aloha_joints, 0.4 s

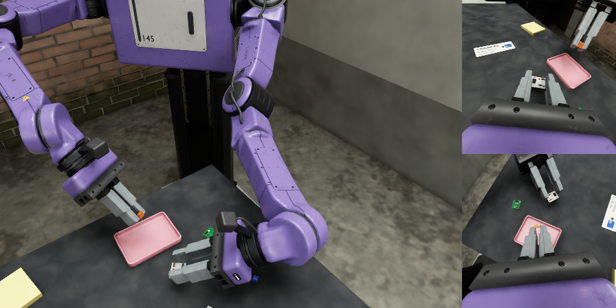R joints 93 17 74 71 113 46 -55, 608 78 78, 15 66 -73, 98 -17 4, 9. L joints 60 -5 -129 41 -29 130 -147, 672 186 44, 15 -89 -44, -99 -17 -1, 29. Torso joints 702. Camera 1002 345 577, -76 -16 -63, -20 98 -1
[1.051, -0.090, -2.252, 0.713, -0.504, 2.269, -2.566, 0.31, 1.626, 0.289, 1.286, 1.232, 1.969, 0.805, -0.968, 0.09, 0.702]

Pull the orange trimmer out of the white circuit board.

[1.058, -0.052, -2.188, 0.601, -0.479, 2.161, -2.552, 0.21, 1.644, 0.306, 1.258, 1.285, 1.957, 0.783, -0.864, 0.00, 0.702]
